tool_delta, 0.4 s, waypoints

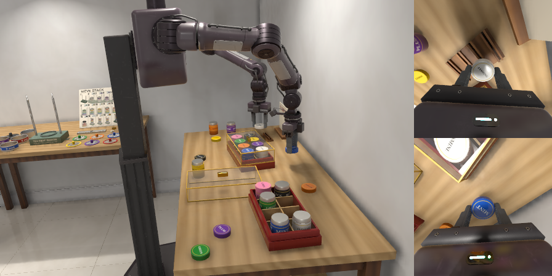R 321 525 1292, 0 100 0, 55 0 83, 53. L 238 525 1641, 0 100 0, 84 0 -55, 53. Base. Camera 613, -2 33 94, 100 7 0

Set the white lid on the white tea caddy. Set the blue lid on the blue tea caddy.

R492485475500501433490 L429582474500499464490 B500499500
